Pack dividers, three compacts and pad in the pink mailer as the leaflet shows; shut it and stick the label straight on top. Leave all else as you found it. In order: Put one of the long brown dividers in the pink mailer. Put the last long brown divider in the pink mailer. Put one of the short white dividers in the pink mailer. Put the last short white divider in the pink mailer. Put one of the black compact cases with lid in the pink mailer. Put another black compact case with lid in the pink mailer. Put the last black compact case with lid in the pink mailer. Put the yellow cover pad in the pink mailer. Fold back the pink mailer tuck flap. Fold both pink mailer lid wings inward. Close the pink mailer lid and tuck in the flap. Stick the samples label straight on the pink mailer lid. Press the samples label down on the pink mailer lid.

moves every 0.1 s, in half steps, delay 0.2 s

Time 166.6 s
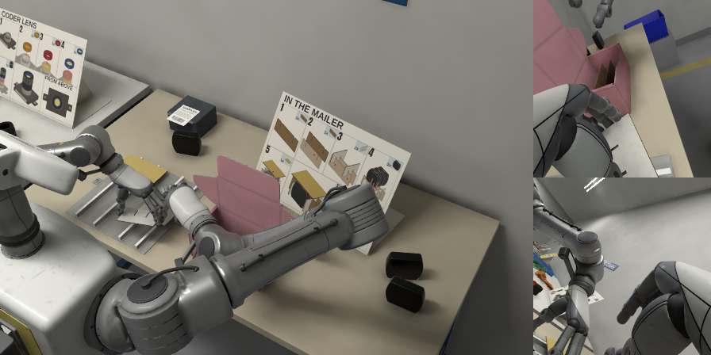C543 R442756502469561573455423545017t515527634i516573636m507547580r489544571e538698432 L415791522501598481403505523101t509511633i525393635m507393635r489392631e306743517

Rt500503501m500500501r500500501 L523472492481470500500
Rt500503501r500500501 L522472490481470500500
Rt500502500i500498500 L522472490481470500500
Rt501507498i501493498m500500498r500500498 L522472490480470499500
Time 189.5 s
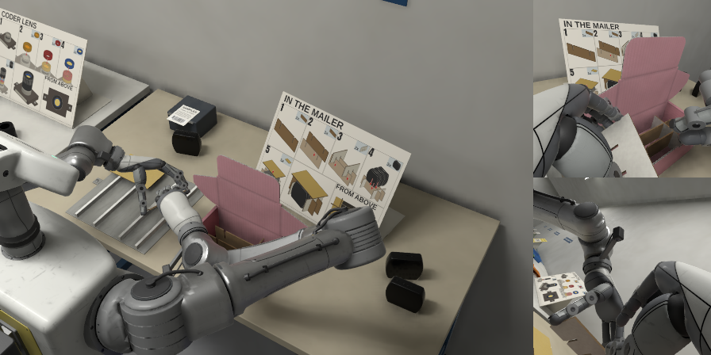C543 R441757501482557580454423544011t515531634i517569635m507547580r489543571e539711431 L435768515543574448422502437101t509510633i525393636m506393635r489392631e310760508

hold
hold
R496506509503500501500
R492516521504500500500
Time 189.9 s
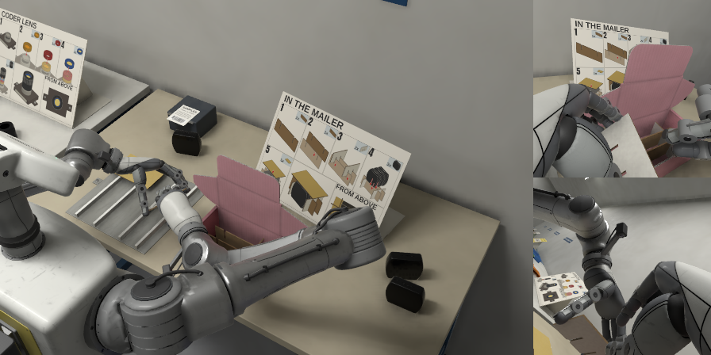C543 R441757501482557580454423544011t515531634i517569635m507547580r489543571e539711431 L436766514548571448426500432101t509510633i525393636m507393635r489392631e311763506

R491520527
R493518526503500501500
R492514521
R495512518 L500498496
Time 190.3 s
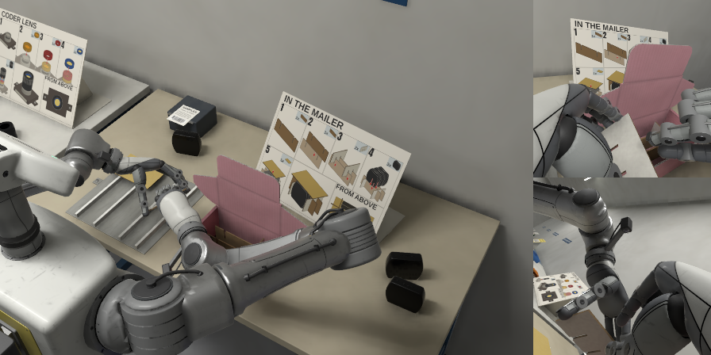C543 R440759505482556581454422543011t515531634i517569635m507547580r489543571e537714433 L436766514548571448426500432101t509510633i525393636m507393635r489392631e311763506

R496506509e495498510
hold
hold
hold
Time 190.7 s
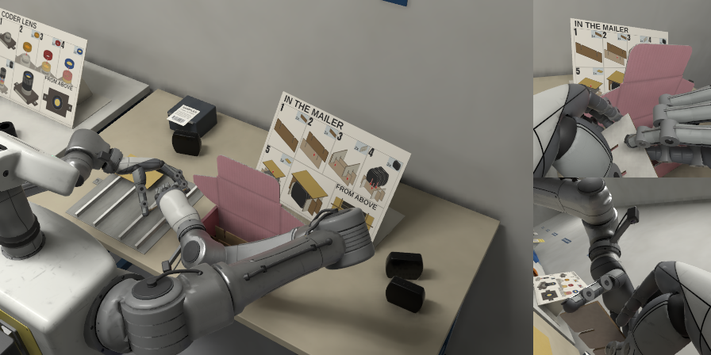C543 R439762509481555581454422542011t515531634i517569635m507547580r489543571e535716436 L436766514548571448426500433101t509510633i525393636m507393635r489392631e311763506

Lm499503500r500503501
Rt500502500i500498500
Rt501505500i500495500
Rt501505500 Lr500501500
Rt501505500i501495500
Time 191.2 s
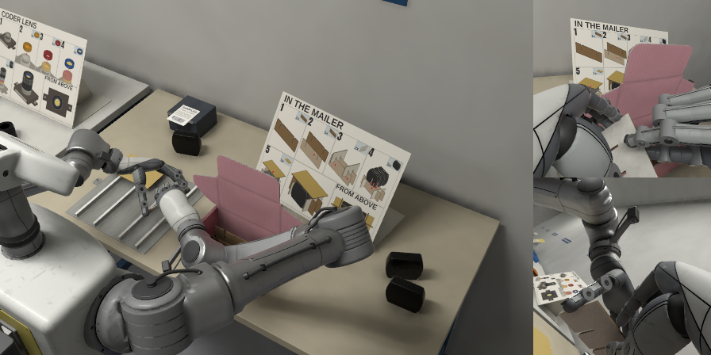C543 R439762509481555581454422542010t515532634i517569635m507547580r489543571e535716436 L436766514548571448426500433101t509510633i525393636m506394635r489393632e311763506

Rt501504500i501495500
Rt501504500i501495500
Rt500504500i500495500
Rt500504500i500495500
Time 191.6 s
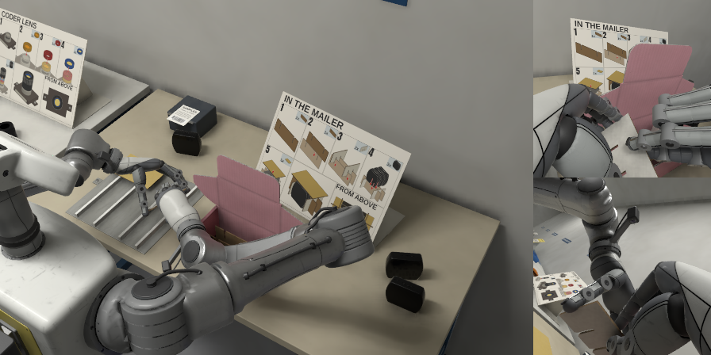C543 R439762509481555581454422542001t516538634i517562636m507547580r489543571e535716436 L436766514548571448426500433101t509510633i524393636m506394635r489392631e311763506

Rt501504500i501495500
Rt500501499i500497499
Rt500505498i501493497m500500499r500500499
Rt501511496i501491496m500500496r500500497
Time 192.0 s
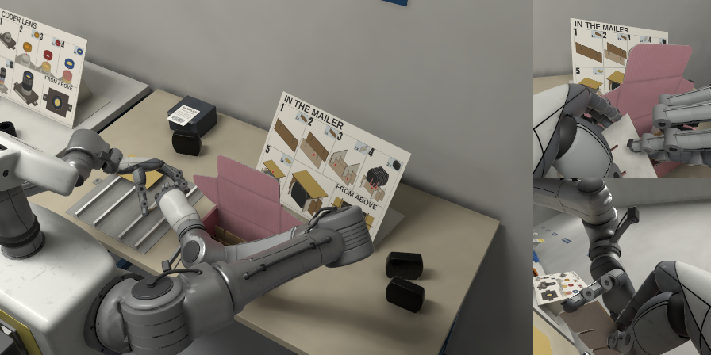C543 R439762509481555581454422542000t517541635i518558636m507547580r489543571e535716436 L436766514548571448426500433101t509510633i524393636m506393635r489392631e311763506

Rt502514495i502492496
Rt501514495i501493497m500500497r500500497
Rt501513496i501493497m500500497r500500497
Rt501512496i501493497m500500497r500500497
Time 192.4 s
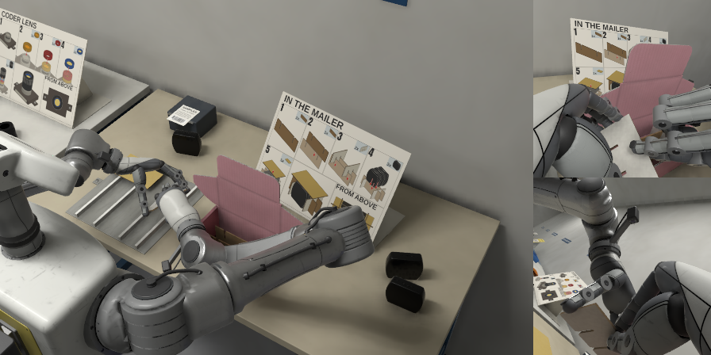C543 R439762509481555581454422542000t517540634i518554635m507547576r489543569e535716436 L436766514548571448426500433101t509510633i524393636m506394635r489392631e311763506

hold
Rm500500497r500501497 Lt501493502i500504501m500502500
Lt500498501i500501500m500501500r500501500
Rt502513496m500500497r500501497 Lt500501500i500499500m500499500r500499500
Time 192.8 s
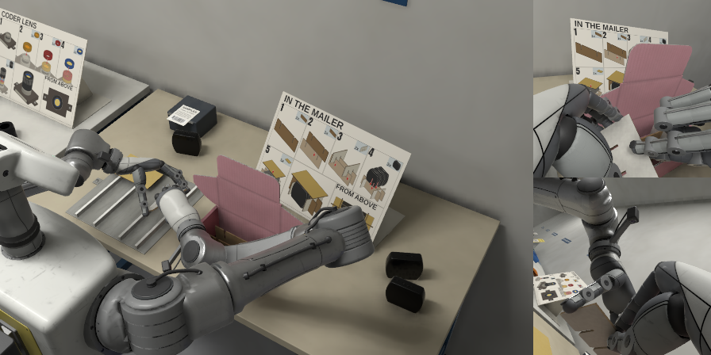C543 R439762509481555581454422542000t517540634i518554635m507547573r489543565e535716436 L436766514548571448426500433101t509510633i524393636m506394635r489392631e311763506

hold
Rt502513496i501494497m500501497r500501498 Lt500501499i500499500m500499500r500498500
Li500499500m500499500
Lt500503498i500497500m500497500r500497500
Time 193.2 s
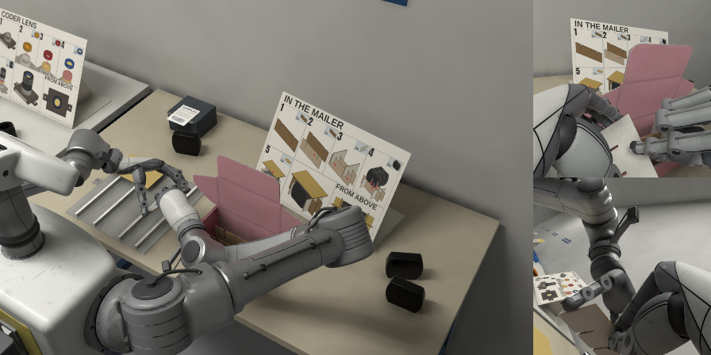C543 R439762509481555581454422542000t517540634i518554635m507548569r489545562e535716436 L436766514548571448426500433103t509512633i525391635m506393635r489391631e311763506

Ri501494497r500501499 Lt499508496i500492497m500491498r500491497
Lt499509495i500490495m500488495r500489495
Lt500505497m500491496r500492496
Lt500500499
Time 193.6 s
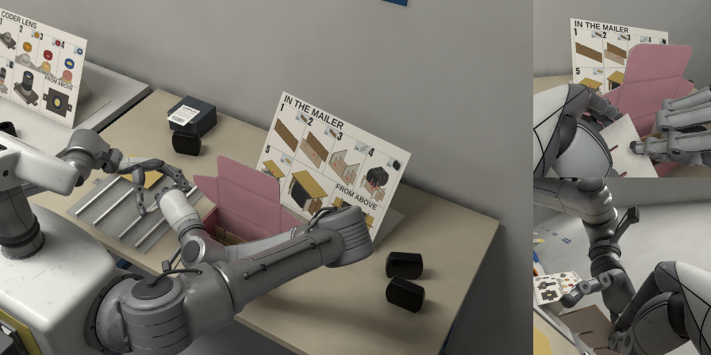C543 R439762509481555581454422542000t517540634i518554635m507548568r489546560e535716436 L436766514548571448426500433104t508517629i525385634m506386634r489385630e311763506

Lt500498501
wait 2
L497496499
L488482510
L477466524503502501500
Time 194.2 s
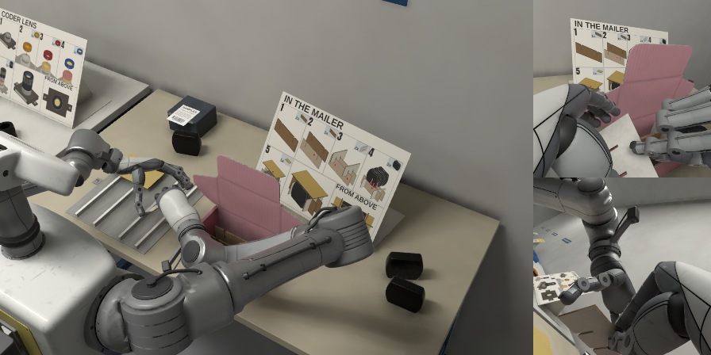C543 R439762509481555581454422542000t517540634i518554635m507548568r489546560e535716436 L436766514548571448426500433104t508518628i525379630m506380631r489379627e311763506

L463460538512508507500
R502500499499500498500 L452466547521516515500
R513504499492496491500 L447484551534526523500
R528508499482492483500 L449504547542534528500
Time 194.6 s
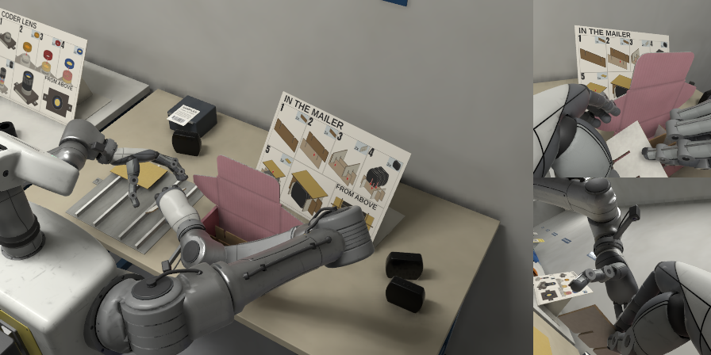C543 R439762509481555581454422542000t517540634i518554635m507548568r489546560e535716436 L431761519545573449425501434104t508518628i525379630m506380631r489379627e307755509

R545512500472488475500e517406486 L450514544547538529500
R558514501465484468500e510388486 L450516541551538527500
R563516502462482463500e502380489 L450516537550534523500
R563518502461482458500 L453516535546532520500
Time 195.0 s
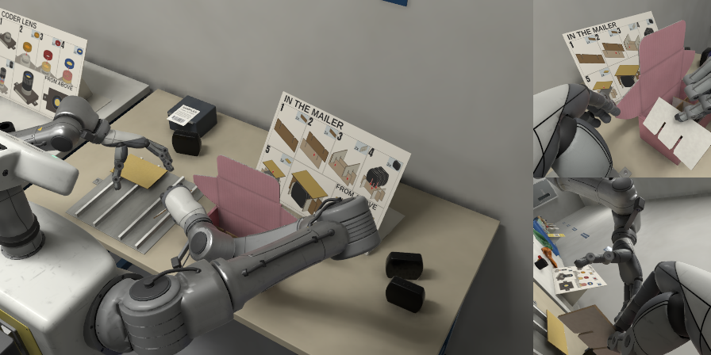C543 R444765510484566574444433548000t517540634i518554635m507548568r489546560e537705434 L419762530520592465412502453104t508518628i525379630m506380631r489379627e302737517

R560518502465484456500 L462512526537526514500
R558518501468484457500 L476508518525518510500
R548514500475486464500t504514496i501495498 L487504506513508506500
R536510501480490472500
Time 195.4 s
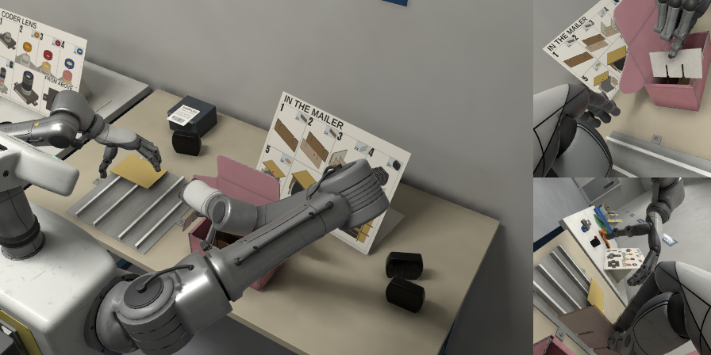C543 R458770510498585553423465553000t517540634i518554635m507548568r489546560e536682433 L409766539502600494403501475104t508518628i525379630m506380631r489379627e298730517

R521504499488496484500
hold
hold
hold
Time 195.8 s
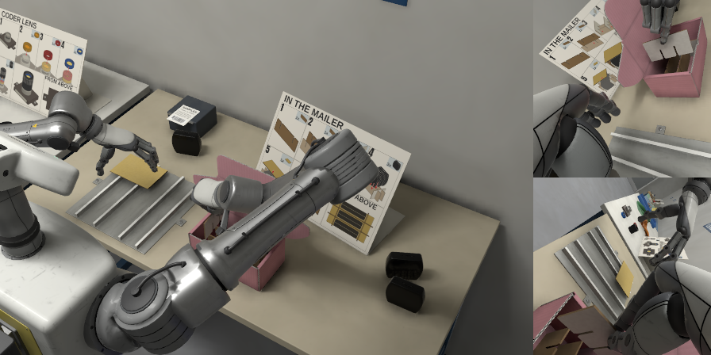C543 R466773510512591540414489550000t517541635i518554635m507548568r489546560e530671437 L407767540500600500402500479104t508518628i525379630m506380631r489379627e298729517

R500506504501512497500t504514495
R505514511498522494500e441458549
R504524510498518494500t504514495e449476547
R500532504t504513495e476510532
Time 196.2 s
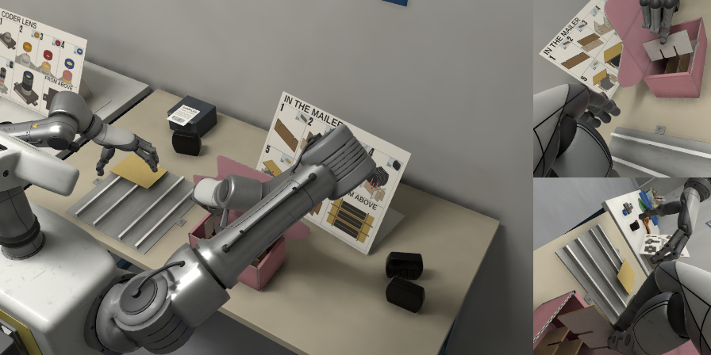C543 R466773510514591539416490553000t517541635i518554635m507548568r489546560e527669439 L408766540500600500402500479104t508518628i525379630m506380631r489379627e298729517

R503540501500504500500t504513495
R507542500t504514495
R504536500t504514496
R499526498t504514496
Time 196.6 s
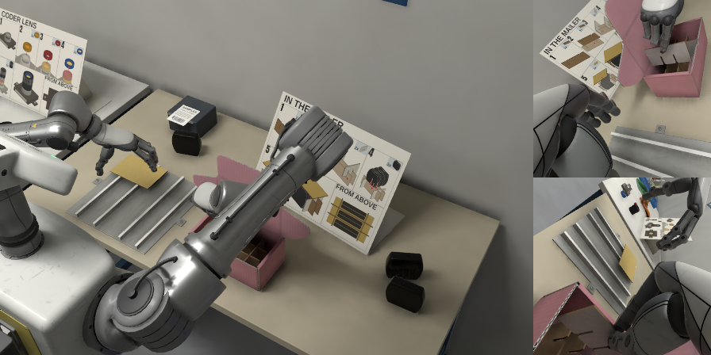C543 R467780512520591537420493560000t517541634i518554635m507548568r489546560e521668446 L407767540500600500402500479104t508518628i525379630m506380631r489379627e298729517

R498526497t505514496
R500532496t505514495 L499498498
R500532496t505514495e499530513
R501524497t505514495
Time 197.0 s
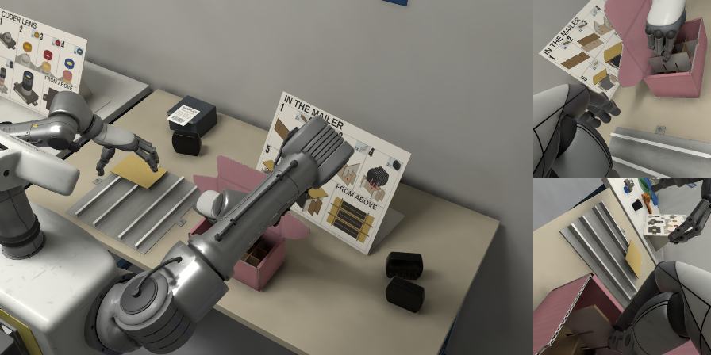C543 R467787512520591537421493560000t517541635i518555635m507548568r489546560e521674448 L407767540500600500402500479104t508518628i525379630m506380631r489379627e298729517

R501518497t505514495
R501514497t505514495
R501508497t505514495
Rt505514495
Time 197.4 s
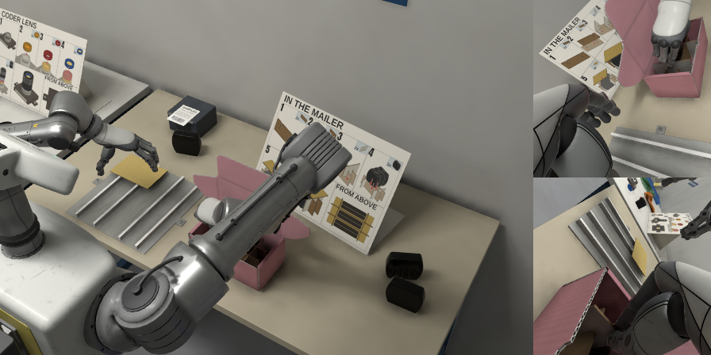C543 R467793512520591537421493560000t517541634i518555635m507548568r489546560e521679450 L407767540500600500402500479104t508518628i525379630m506380631r489379627e298729517

Rt505514495
Rt505514495
Rt505514495
R501508497t505514495
R501518497t505514495e506526501
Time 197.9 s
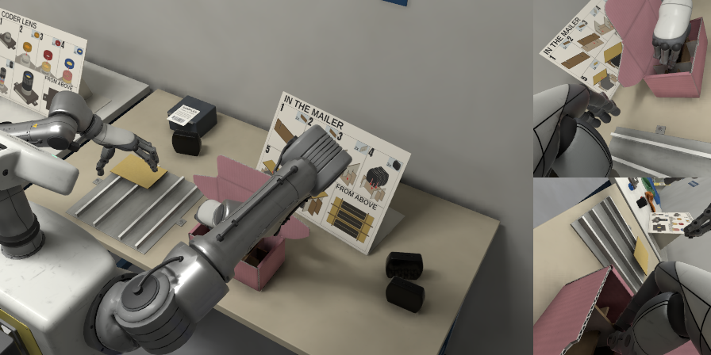C543 R467794512520591537421493560000t517541634i518555635m507548568r489546560e521681451 L407767540500600500402500479104t508518628i525379630m506380631r489379627e298729517

R501524497t505514495e511538498
R501522497t505514495e513540494
R500514496t505514495
Rt505514495
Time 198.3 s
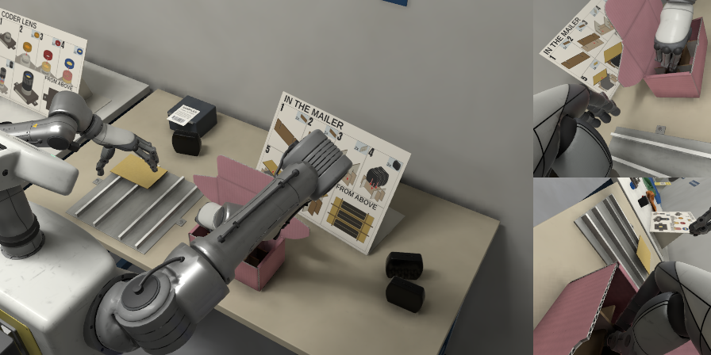C543 R467797513520591537421493561000t517541634i518555635m507548568r489546560e522684451 L407767540500600500402500479104t508518628i525379630m506380631r489379627e298729517

Rt505513495i501494497
Rt505513495i501494497
Rt504510497i501496498
Rt501504499i500499500
Rt500500501i500501500
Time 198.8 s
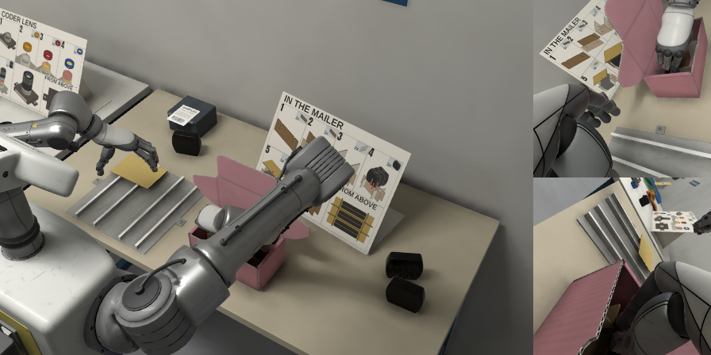C543 R467799513520591537421493560000t517541634i518554635m507548568r489546560e523687450 L407767540500600500402500479104t508518628i525379630m506380631r489379627e298729517

Rt500499500
Ri500501500
Rt500500499
Rt500499499i499506501
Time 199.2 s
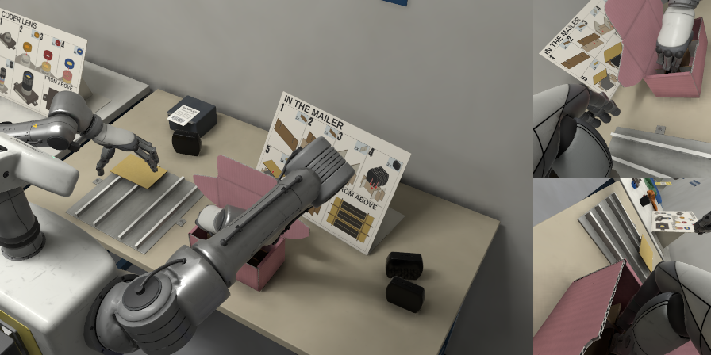C543 R467799512520591537421493560000t516538635i518554635m507548568r489546560e523687450 L407767540500600500402500479104t508518628i525379630m506380631r489379627e298729517

Rt499497500i498510502m500499504r500499503
Rt500497500i498514501m500499506r500499506
Ri498516500m500500506r500499506
Rt500501500i500503499m500500507r500499506
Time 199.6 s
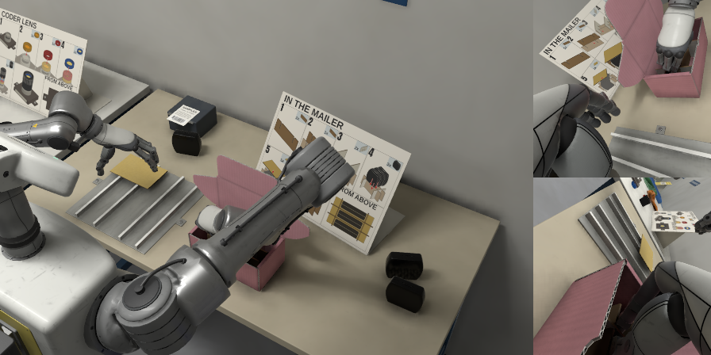C543 R467799512520591537421493560001t516536634i518558636m507548570r489546562e523687450 L407767540500600500402500479104t508518628i525379630m506380631r489379627e298729517

Ri500497499m500500502r500499505
Rt501503500m499500502r500499504
Ri500497500m499500502
Rt500503500
